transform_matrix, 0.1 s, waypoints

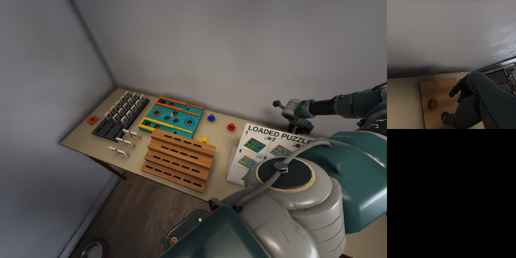R 146 -706 74, -25 5 -97, -22 -98 1, 20, tips 15 22 125, 15 71 126, 6 44 74, -10 40 66, -21 39 59. Base. Head -34 54. Camera 110 -48 690, 48 -33 -82, -57 -82 0
matrix: 0.942 -0.220 -0.252 0.146 -0.214 -0.976 0.051 -0.706 -0.257 0.006 -0.966 0.074; gripper: 0.020; thumb: 0.015 0.022 0.125; index: 0.015 0.071 0.126; middle: 0.006 0.044 0.074; ring: -0.010 0.040 0.066; little: -0.021 0.039 0.059
base: 0.000 0.000 0.000
head: -0.602 0.951

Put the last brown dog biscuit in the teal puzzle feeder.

matrix: 0.943 -0.220 -0.252 0.146 -0.214 -0.976 0.051 -0.706 -0.257 0.006 -0.967 0.072; gripper: 0.019; thumb: 0.015 0.023 0.125; little: -0.022 0.040 0.058
base: 0.000 0.000 -0.001
head: -0.600 0.951
